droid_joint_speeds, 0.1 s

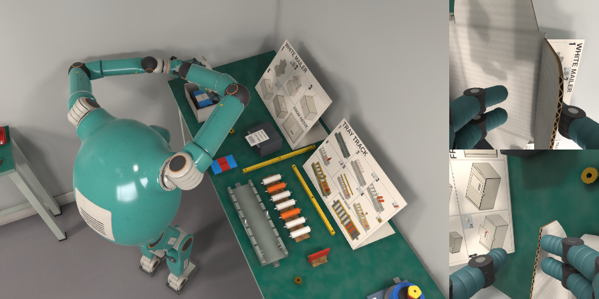R joints 115 29 -93 92 71 -92 -59, 544 -28 208, 54 -34 -77, -65 42 -64, 29, tips 0 -24 146, 12 22 147, -12 23 147. L joints 54 67 -46 108 -115 20 15, 590 137 204, 67 -66 -34, 28 -20 94, 35, tips 0 29 146, 12 -23 146, -12 -23 147. Torso joints 469. Base. Camera -516 -834 1614, 47 36 -81, 58 -81 -2

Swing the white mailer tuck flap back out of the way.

[0.00, 0.00, 0.00, 0.00, 0.00, 0.00, 0.00, 0.77, 0.000, 0.000, 0.000, 0.000, 0.000, 0.000, 0.000, 0.000, 0.000, -0.06, 0.22, 0.07, 0.17, 0.13, -0.03, 0.00, 0.76, 0.000, -0.010, -0.005, 0.000, 0.000, 0.000, 0.000, 0.000, 0.000, 0.000, 0.000, 0.000, 0.00]
